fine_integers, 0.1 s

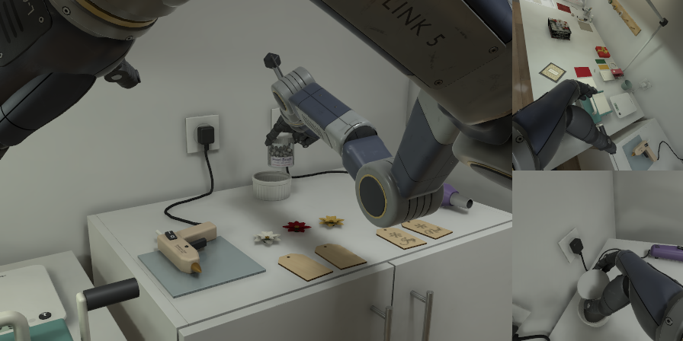R 418 -778 137, 57 -44 -69, -61 -79 0, 57, tips 15 10 125, 23 83 126, 6 81 125, -10 43 56, -22 42 51. L 436 10 334, 33 -79 -52, -81 -52 27, 96, tips 15 12 123, 21 -106 124, 4 -106 125, -13 -107 122, -28 -104 102. Camera 207 322 386, 23 -93 -28, -97 -24 -1
41756,-77778,13713,25314,-8587,10871,5695,1503,1031,12457,2347,8347,12555,613,8105,12510,-1013,4332,5578,-2190,4172,5103,43575,1013,33410,20738,-9345,9391,9600,1501,1195,12309,2111,-10563,12425,399,-10616,12531,-1257,-10691,12154,-2816,-10435,10223

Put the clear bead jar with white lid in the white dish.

42964,-77685,13138,25306,-8596,10866,4219,1612,3182,12159,2249,7201,12471,611,6957,12248,-1025,4361,5556,-2121,4084,5170,43571,1015,33413,20727,-9356,9407,9600,1501,1195,12309,2111,-10563,12425,399,-10616,12531,-1257,-10691,12154,-2816,-10435,10223
